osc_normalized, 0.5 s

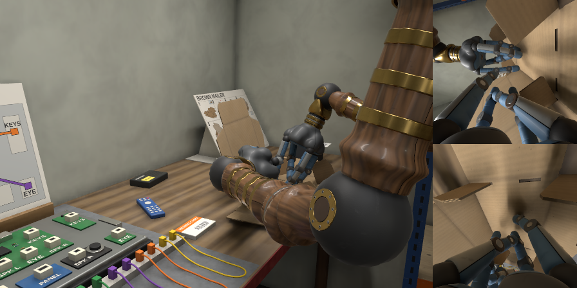R 658 -149 43, 20 39 -90, -89 45 -1, 0, tips 0 26 161, 33 6 188, -1 35 190, -32 4 190. L 632 -38 100, 40 -89 -20, -52 -4 -86, 0, tips 0 -26 162, 32 -6 189, -1 -34 190, -31 -4 190. Base. Camera -69 725 401, 76 -62 -22, -63 -78 1

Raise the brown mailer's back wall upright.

[-0.001, -0.002, -0.001, 0.000, 0.000, 0.000, 1.00, 0.000, 0.000, 0.000, -0.018, 0.001, 0.003, 0.000, 0.000, 0.000, 0.000, 0.000, 0.000, -0.092, -0.033, -0.110, 0.061, -0.112, -0.038, 1.00, 0.000, 0.000, 0.000, 0.000, 0.000, 0.000, 0.000, 0.000, 0.000, -0.013, -0.001, 0.001, 0.000, 0.000, 0.000]
